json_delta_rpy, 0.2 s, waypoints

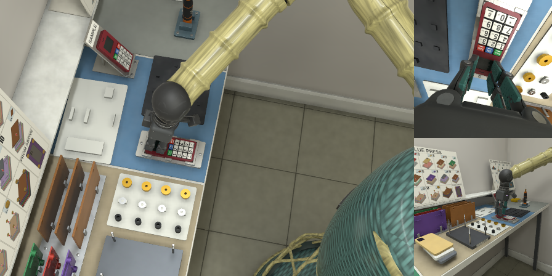R 645 147 846, 14 9 -99, -57 82 0, 30. Base. Camera 158 548 2245, 26 -32 -91, -70 -71 5

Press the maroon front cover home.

{"arm": {"position": {"x": 0.1, "y": 0.0, "z": -0.1}, "grip": 0.56}}
